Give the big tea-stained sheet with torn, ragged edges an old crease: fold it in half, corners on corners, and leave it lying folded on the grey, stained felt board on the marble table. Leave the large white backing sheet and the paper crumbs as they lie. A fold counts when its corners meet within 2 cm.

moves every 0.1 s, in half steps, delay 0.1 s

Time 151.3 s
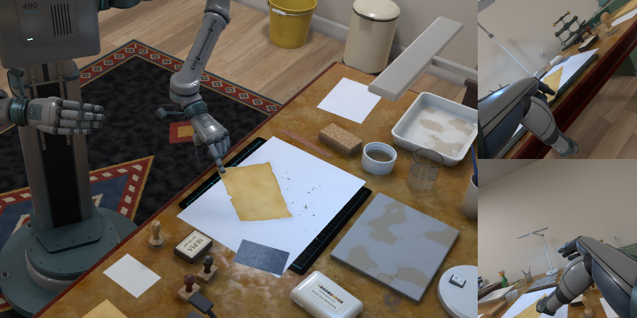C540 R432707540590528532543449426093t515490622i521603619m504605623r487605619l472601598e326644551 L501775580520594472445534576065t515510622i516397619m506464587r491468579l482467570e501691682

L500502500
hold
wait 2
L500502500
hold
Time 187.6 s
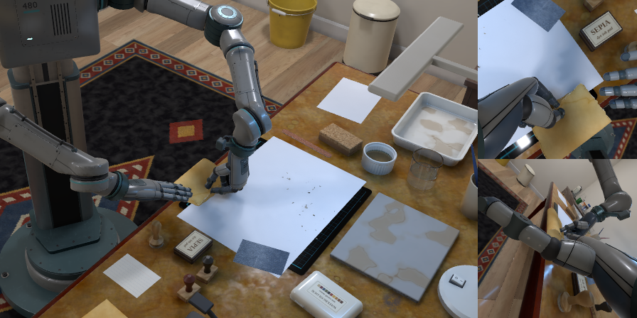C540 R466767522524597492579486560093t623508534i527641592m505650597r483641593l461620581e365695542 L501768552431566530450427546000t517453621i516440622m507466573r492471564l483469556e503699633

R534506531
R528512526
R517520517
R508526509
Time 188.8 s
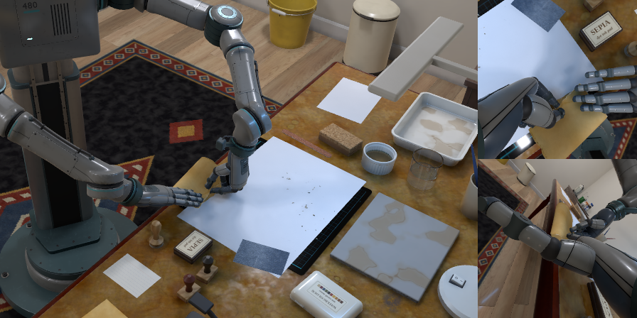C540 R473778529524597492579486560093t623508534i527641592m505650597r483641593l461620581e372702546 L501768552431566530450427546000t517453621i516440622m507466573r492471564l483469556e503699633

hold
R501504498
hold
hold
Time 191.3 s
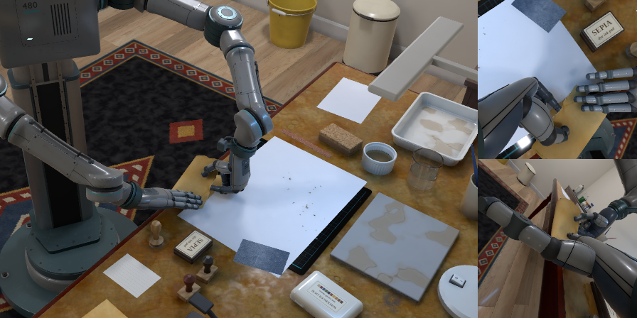C540 R473780529524597492579485560093t623508534i527641591m505650597r483641593l461620581e372703547 L502768551431566530450426545011t511485622i518450619m507467571r492471564l483469556e503699632

L521478486490500487500
L521460486485500477500
L515450491482500472500
L505446497478500469500
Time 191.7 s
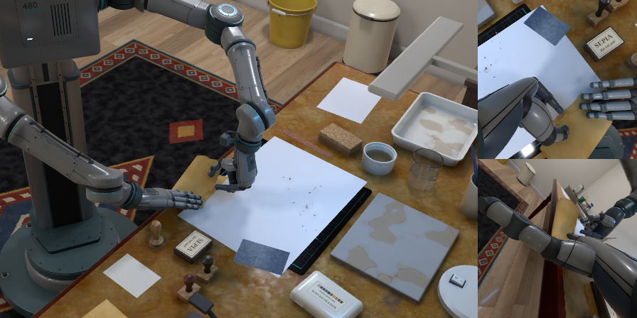C540 R473780529524597492579485560093t623508534i527642591m505650596r483641593l461620581e372703547 L507763548437574525443435550011t511484622i518450619m507467571r492471564l483469556e504697633

L495452503478500469500
L486458507478500469500
L481464510478500469500e507492552
L478466511480498471500
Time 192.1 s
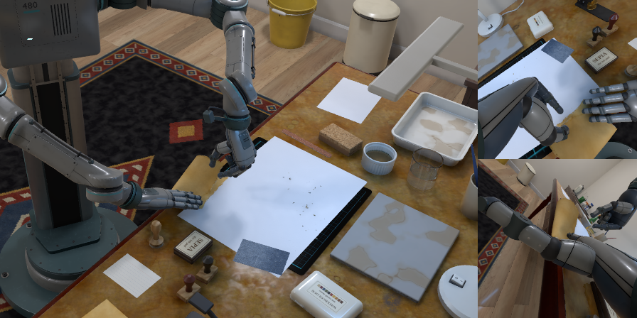C540 R473780529524597492579485560093t623508534i527642591m505650596r483641593l461620581e372703547 L507753548457589512431458559011t511484622i518450619m507467571r492471564l483469556e507692644

L476468514480498471500
L473470514479500472500
L469476516480502471500
L468480517480500471500
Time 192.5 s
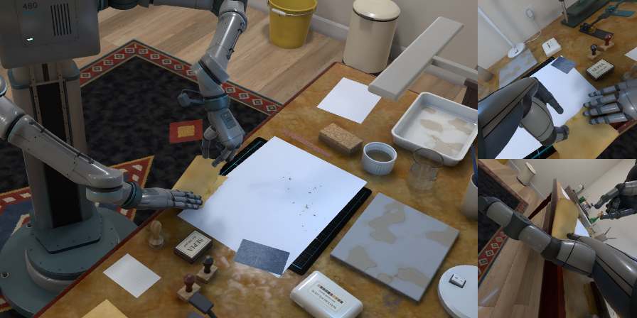C540 R473780529524597492579485560093t623508534i527642591m505650596r483641593l461620581e372703547 L502747550478597497424485563011t511484622i518450619m507467571r492471564l483469556e507690654

L466482519478500469500
L465486521478500469500
L464490519480502471500
L465496518481502469500
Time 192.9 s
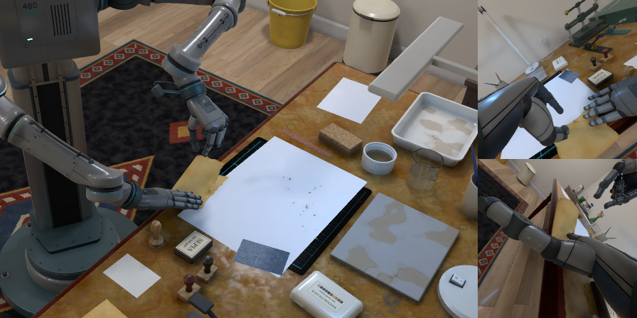C540 R473780529524597492579485560093t623508534i527641591m505650596r483641593l461620581e372703547 L496742553501598482424513563011t511484622i518450619m507467571r492471564l483469556e507689660

L465496518480502468500
L462498518480502471500
L461506520480502471500
L461516520481502469500
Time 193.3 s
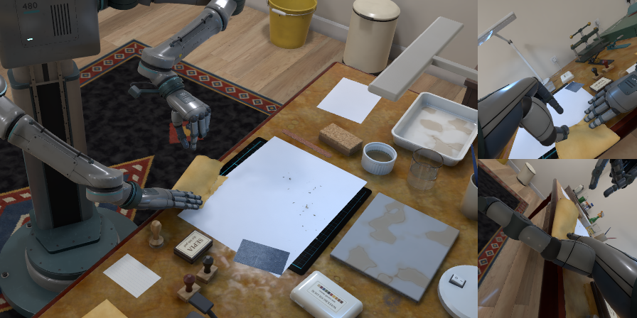C540 R473780529524597492579485560093t623508534i527641591m505650596r483641593l461620581e372703547 L488741557522592467431539561011t511484622i518450619m507467571r492471564l483469556e507691661

L462524518480504468500e496538476
L460530517478504469500
L460536517479506472500
L462542515477508471500
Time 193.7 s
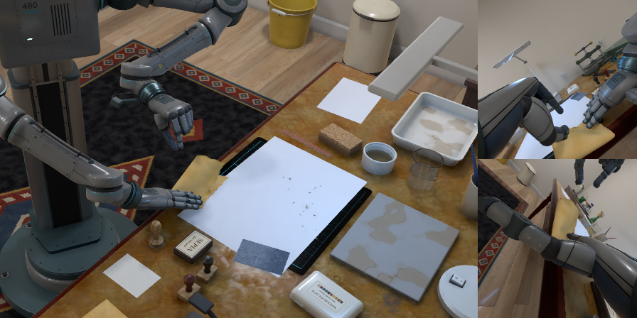C540 R473780529524597492579485560093t623508534i527641591m505650596r483641593l461620581e372703547 L480745561541578453444562555011t511484622i518450619m507467571r492471564l483469556e506698657

L464550512476512475500
L465560508475514477500
L471568504474514478500
L474574500474516478500
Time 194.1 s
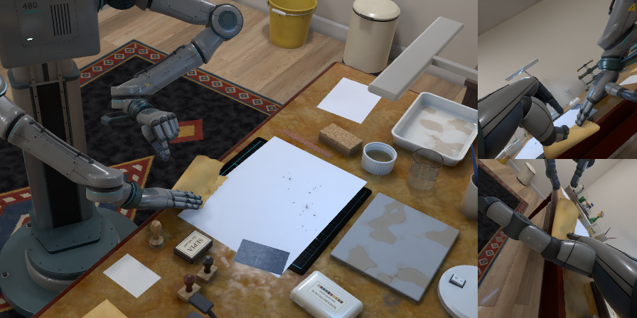C540 R473780529524597492579485560093t623508534i527641591m505650596r483641593l461620581e372703547 L472754563549560437462580547011t511484622i518450619m507467571r492471564l483469556e503709651

L488578490474516481500
L501574483479514485500e472548474
L505548488486510491500
L503516497
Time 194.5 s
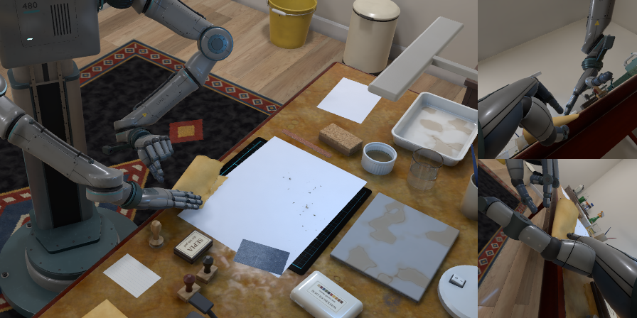C540 R473780529524597492579485560093t623508534i527642591m505650596r483641593l461620581e372703547 L469770561548540422479592534011t511484622i518450619m507467571r492471564l483469556e498720644

hold
hold
Lt501494500i500496502m499500503r499500504l501500503
Li501498501m499499504
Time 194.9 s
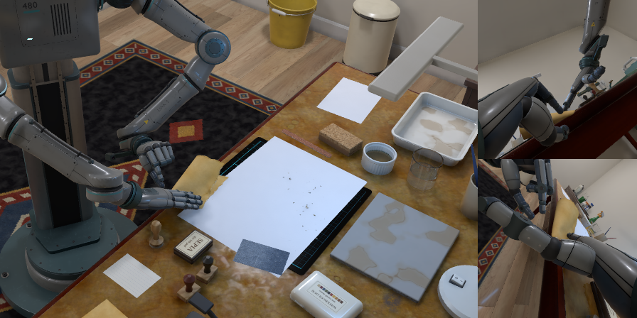C540 R473780529524597492579485560093t623508534i527642591m504650596r483641593l461620581e372703547 L469772560547538420481593532011t511484622i518450619m507467571r492471564l483469556e497722644

Li501498501m499499504r498500504
Li501498501m499499504r499499504l501500503
Lm499499504r499499504l501500503
Li501498501m499499504r499499504
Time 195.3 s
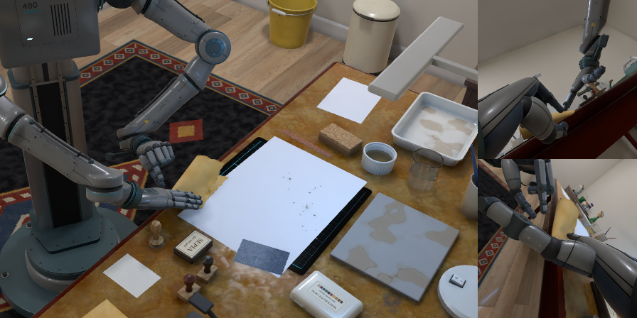C540 R473780529524597492579485560093t623508534i527642591m505650596r483641593l461620581e372703547 L469772560547538420480593532007t512479622i519447620m506466575r491471570l484469559e497721644

Li501498501m499499504r499499504l501499503
Li501498501m500498504r499499504l501499503
Lm500498504r499499504l500499503
Li500498501m500498504r499499504l500499503
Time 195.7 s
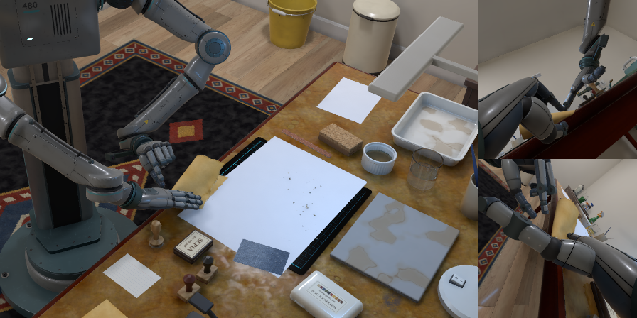C540 R473780529524597492579485560093t623508534i527642591m505650596r483641593l461620581e372703547 L469772560547538420480593532009t512478622i520445621m505465580r490470575l485469563e497721644

Li500498501m500498504r499498504l500499503
Lm500498504r500498504l500499503
L500502497500498500500t503496500i496491501m501501503r502500499l498500505
L499502494498490499500t503499500i496485501
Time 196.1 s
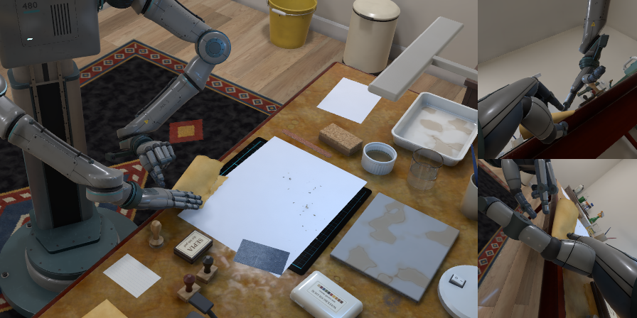C540 R473780529524597492579485560093t623508534i527642591m505650596r483641593l461620581e372703547 L469772560547538420480593532011t512478622i520442622m505462585r489468580l485468566e497721644

L500502490498482499500l498500503
L500502487500478497500i497492500
L500502487498478496500i499497500
L500504487497478497500
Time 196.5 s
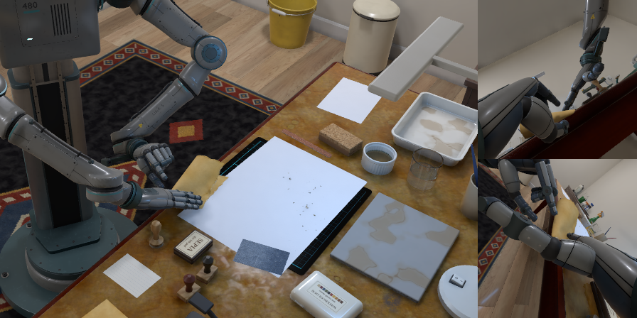C540 R473780529524597492579485560093t623508534i527642591m505650596r483641593l461620581e372703547 L470772559556536426478593529016t515477622i516428623m506463587r491468579l482468570e494726641

L501504486497478497500
L501502486497478497500
L500502487497478497500
L500502487498478499500
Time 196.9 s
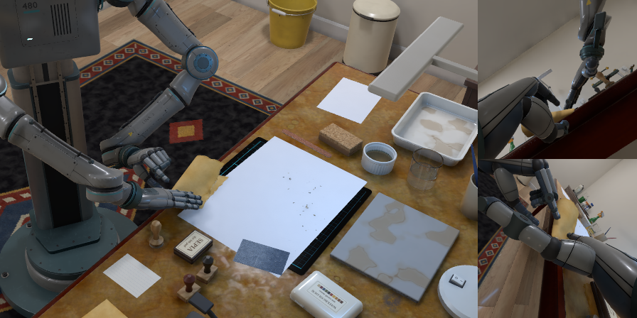C540 R473780529524597492579485560093t623508534i527642591m505650596r483641593l461620581e372703547 L470772556568533435476594523017t515477622i515427623m506463587r491468579l482468570e488733639

L500502487498480499500
L501502493498486499500
hold
L500500500
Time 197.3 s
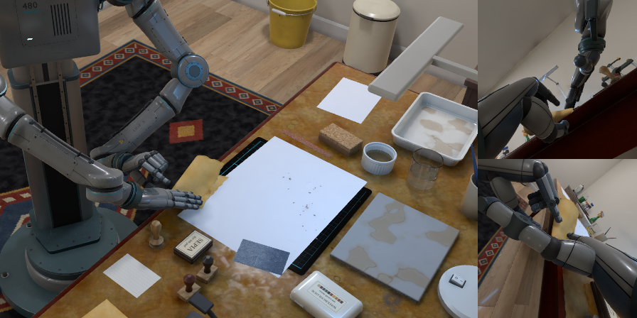C540 R473780529524597492579485560093t623508534i527642591m505650596r483641593l461620581e372703547 L470773554577531445475595518017t515477622i515427623m506464587r491468579l482468570e481738637

hold
L503500497
L513500490
L524500483
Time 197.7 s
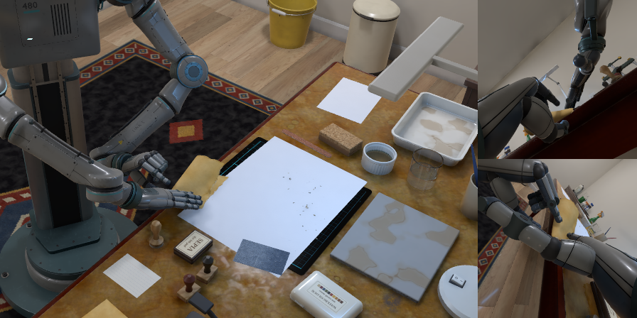C540 R473780529524597492579485560093t623508534i527641591m505650596r483641593l461620581e372703547 L471773554578531445475595518017t515477622i515427623m506464587r491468579l482468570e481738637

L527500483
L523500485
L513500490
hold
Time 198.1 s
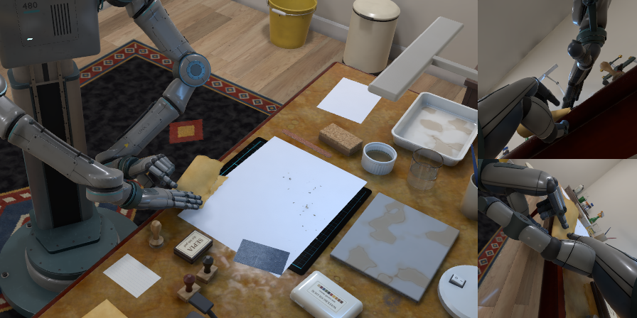C540 R473780529524597492579485560093t623508534i527641591m505650596r483641593l461620581e372703547 L476773550578531445475595517017t515477622i515427623m506464587r491468579l482468570e483736634

hold
Lt500495500i500510499
L500498500
hold
L500496500t500495500i500505499
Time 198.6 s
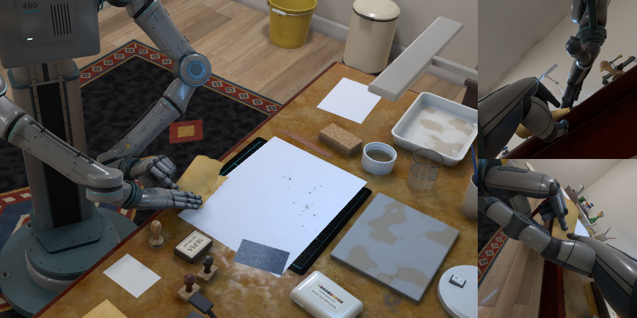C540 R473780529524597492579485560093t623508534i527641591m505650596r483641593l461620581e372703547 L476772550578531445474595518011t515475622i515434623m506464587r491468579l482468570e483735634

L500496500t500495500i501505499
L499498502t500495500
L500498500t500494500i499498501
L500498500t500494500i499496501
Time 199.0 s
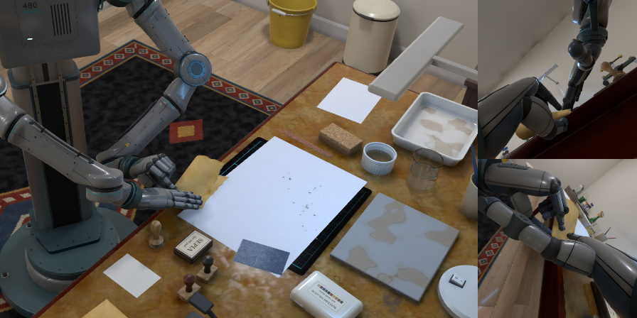C540 R473780529524597492579485560093t623508534i527642591m505650596r483641593l461620581e372703547 L476772550578531445474595518004t515471622i516441622m506464587r491468579l482468570e484735634

L500498500t500494500
Lt500492499i500503499
Lt500492499
Lt500494499
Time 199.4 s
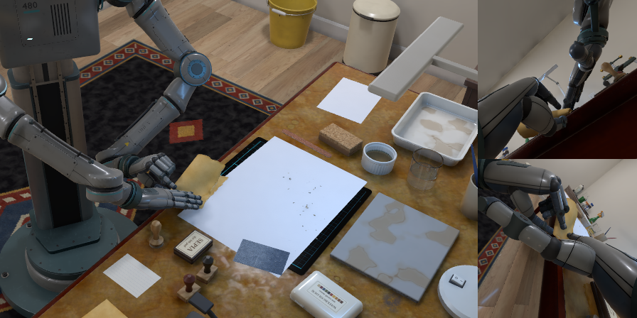C540 R473780529524597492579485560093t623508534i527642591m504650596r483641593l461620581e372703547 L476771550578531445474595518001t515466623i516437622m506464587r491468579l482468570e484735635

Lt500495500i499496501
Lt500496500
Lt500495500
Lt500494500i500502500
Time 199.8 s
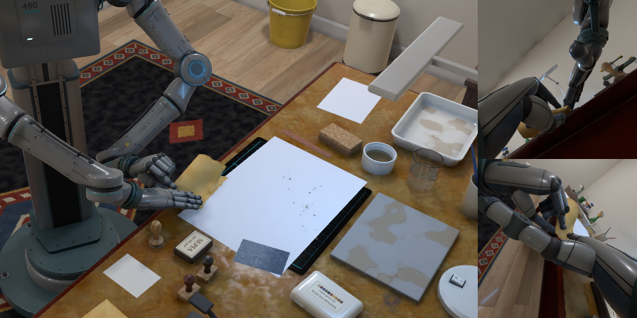C540 R473780529524597492579485560093t623508534i527642591m504650596r483641593l461620581e372703547 L476771550578531445475595518000t515461623i516437622m506463587r491468579l482468570e484735635

Lt500494499i501504499
Lt500493499i501505499
Lt500492498
Li500497501
Li499496501
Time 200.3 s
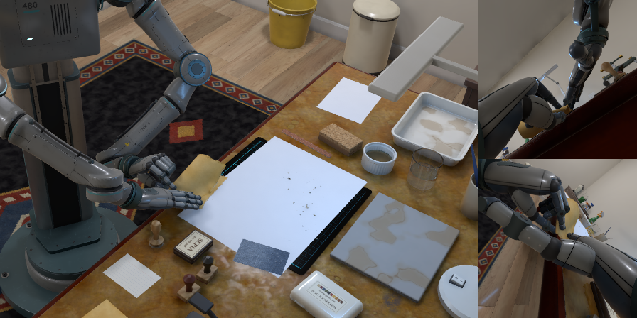C540 R473780529524597492579485560093t623508534i527642591m504650597r483641593l461620581e372703547 L476771550578531445475595518000t515459624i516440622m506462588r491468579l482468570e484735635

Li499497500
Li500502500
Li500502500
Lt499497498i500499500
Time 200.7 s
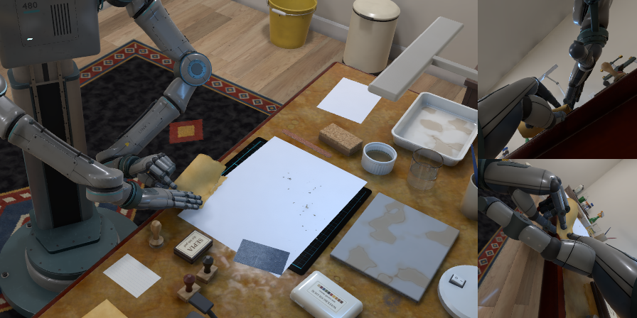C540 R473780529524597492579485560093t623508534i527642591m504650596r483641593l461620581e372703547 L476771550578531445475595518000t516458624i516437622m506462588r491468579l482468570e484735635

Li500502500
Li500504499
Lt499498499
Lt499499499i500504499
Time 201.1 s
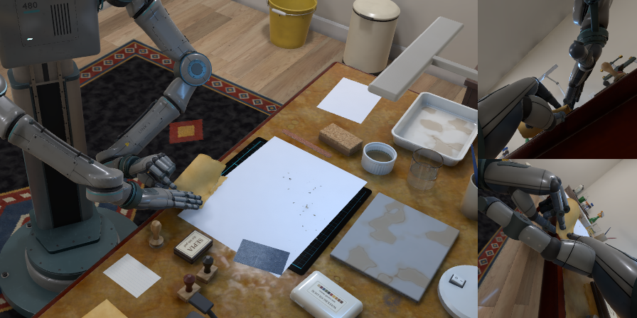C540 R473780529524597492579485560093t623508534i527642591m504650597r483641593l461620581e372703547 L476771550578531445475595518000t516459623i516440622m506463587r491468579l482468570e484735635

Li499497501
Li499496501
hold
Lt500499499i501503499
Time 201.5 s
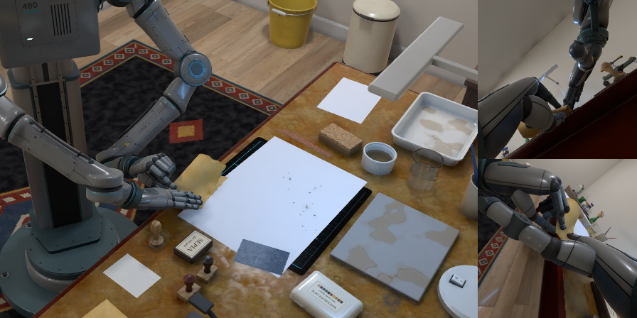C540 R473780529524597492579485560093t623508534i527642591m504650597r483641593l461620581e372703547 L476771550578531445475595518000t515460623i516437622m506463587r491468579l482468570e484735635

hold
hold
Lt499500500i499495501
hold
Li499491501
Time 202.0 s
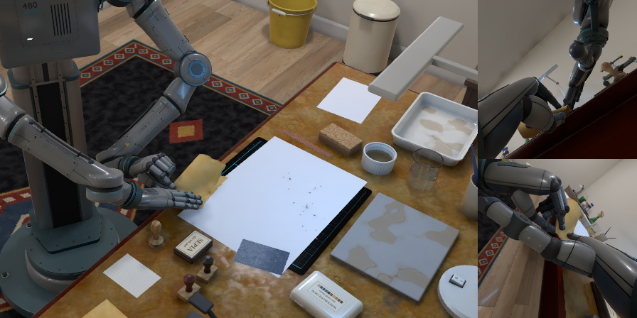C540 R473780529524597492579485560093t623508534i527642591m504650597r483641593l461620581e372703547 L476771550578531445475595518000t515461622i516438622m506463587r491468579l482468570e484735635

Lt501486494i501507498m500501498r500501497l500500499
Lt504473486i504524493m500502496r501501496l501501497
Lt500496500i500499500m500501500r500500499l500500501
Lt499503501i499491501
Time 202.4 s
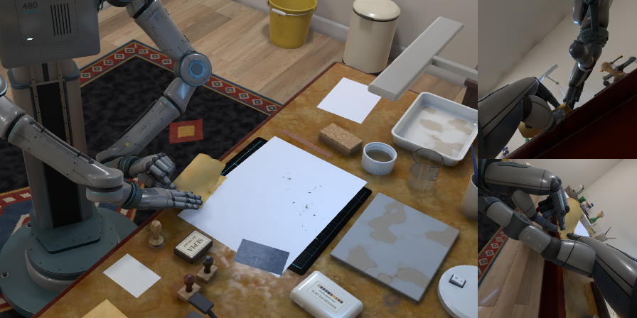C540 R473780529524597492579485560093t623508534i527642591m505650597r483641593l461620581e372703547 L476771550578531445474595518000t517456620i517442621m506463586r491469577l483468568e484735635

Lt500488494i500506498m500501499r500500499l500500501
Lt503473484i504525491m501502496r500501496l501500497
Lt505466478i506535485l502501496
Lt504469479i506530486m501502496r500501496l502501496
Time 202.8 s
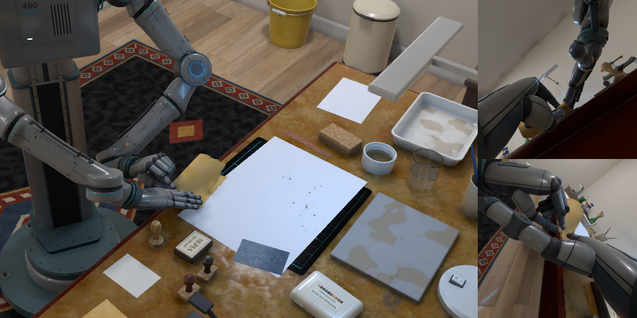C540 R473780529524597492579485560093t623508534i527642591m505650597r483641593l461620581e372703547 L476771550578531445475595518000t517454620i516441621m506463585r491469576l483468567e484735635

Lm500502496r500501496l501501496
Lm500502496r500501496l501501496
Lm500502496r500501496l501501496
Lm500502496r500501496l501500497
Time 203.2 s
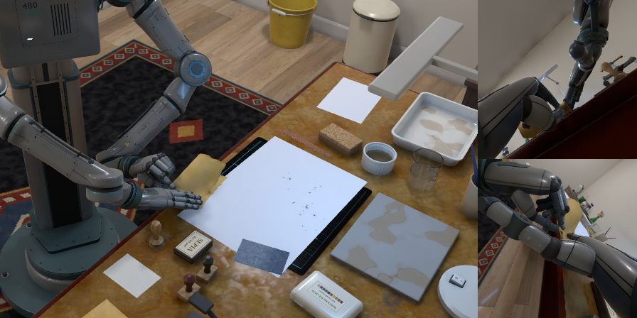C540 R473780529524597492579485560093t623508534i527642591m505650597r483641593l461620581e372703547 L476771550578531445475595518000t517454620i516441621m506463584r492470572l484470562e484735635

Lr500501496l500500498
Lm501502496r500501496l500500498
Li506530486r500501496l500499498
Lm501501496r500500496
Lr500500496l500499499
Lt504469479m500501496
Lm500501496r500500497
Lm500501496
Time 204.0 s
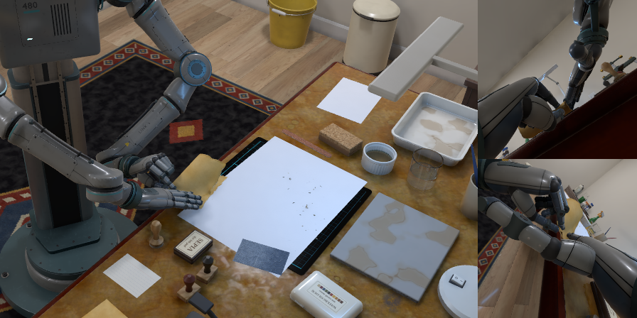C540 R473780529524597492579485560093t623508534i527642591m505650597r483641593l461620581e372703547 L476771550578531445475595518000t517454620i516441621m506463580r492471565l483469557e484735635

Lm500501496
Li506531485m500501496
Lm500501496
Lm501501496
hold
Lm500501497
hold
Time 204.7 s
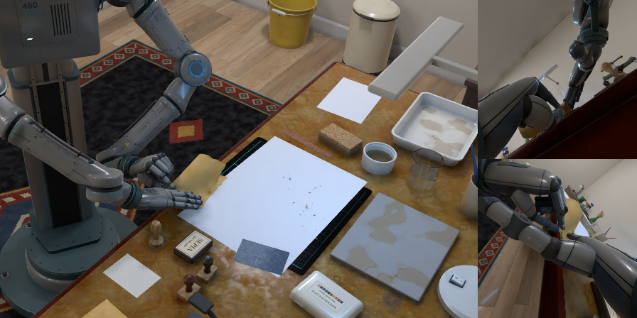C540 R473780529524597492579485560093t623508534i527642591m504650597r483641593l461620581e372703547 L476771550578531445475595518000t517454620i516441621m507465574r492471565l483469557e484735635

Lm500502498
Lm500502498
hold
Lm500501497
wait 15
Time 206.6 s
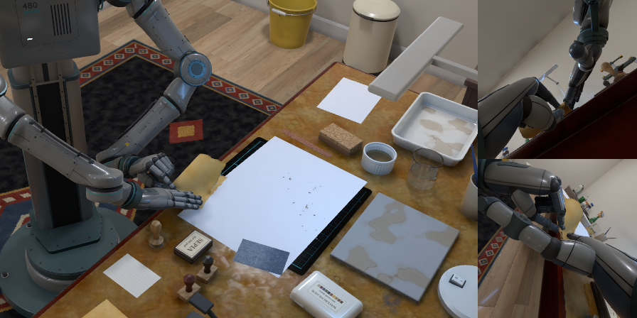C540 R473780529524597492579485560093t623508534i527642591m504650597r483641593l461620581e372703547 L476771550578531445475595518000t517454620i516441621m507467570r492471565l483469557e484735635

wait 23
Lt503477486i504524490m500500502r500500501l500500502
Lt500499497i501506498m500499509r500500503l501501506
Lt499519502i499490501m500498514r499498510l500499511
Lt498524502i498486501m500499508r499499508l499499512
Lt498525502i498483502l499498509
